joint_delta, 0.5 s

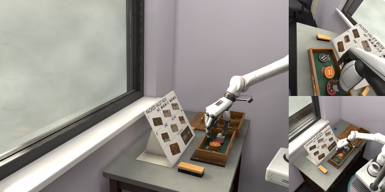R joints -7 -11 132 30 48 -89, 455 162 92, 0 -1 -100, 57 82 -1, 42, tips 21 23 177, 21 110 178, 9 62 106, -14 57 94, -30 55 85. Torso joints 367. Base. Camera -90 1534 703, 58 -77 -27, -80 -60 1

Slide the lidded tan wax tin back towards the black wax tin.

R490500505522494482501t500499500i500501500m500500500r500500501l501500500 B500500500
